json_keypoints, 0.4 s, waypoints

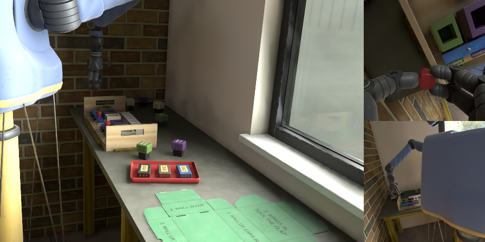R 688 -23 1016, 0 0 -100, -98 -22 0, 14, tips 0 -19 157, 15 17 159, -15 19 159. Base. Camera -1278 -1197 1518, 91 31 -28, 33 -94 6
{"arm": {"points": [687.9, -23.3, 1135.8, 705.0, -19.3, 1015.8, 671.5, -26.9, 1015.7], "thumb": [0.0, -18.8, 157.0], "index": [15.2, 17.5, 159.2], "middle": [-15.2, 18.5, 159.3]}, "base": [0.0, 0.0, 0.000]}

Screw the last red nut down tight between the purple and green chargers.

{"arm": {"points": [618.4, -64.0, 1131.1, 626.2, -58.1, 1011.1, 609.4, -69.4, 1011.1], "thumb": [0.0, -4.4, 149.5], "index": [15.2, 5.4, 153.5], "middle": [-15.2, 3.9, 152.3]}, "base": [0.0, 0.1, 0.000]}
